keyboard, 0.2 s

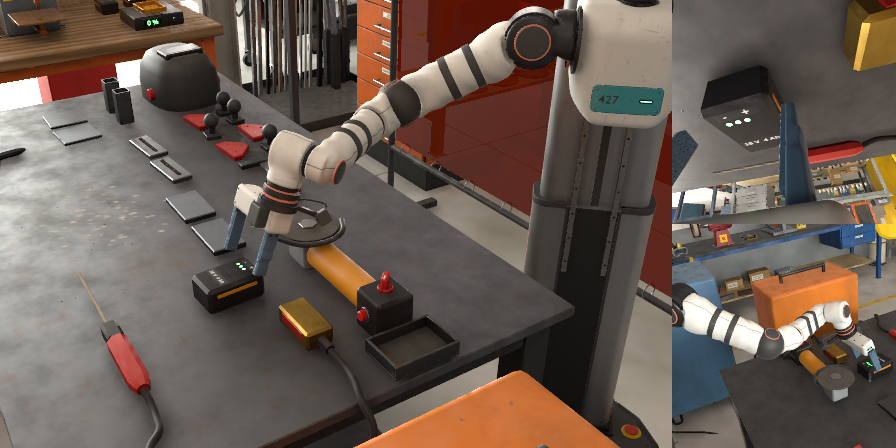R -144 706 1092, -31 93 -21, 57 0 -82, 94. Camera 776, -1 50 87, 100 2 0

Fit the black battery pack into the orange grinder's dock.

> a8 f15 s1 x8
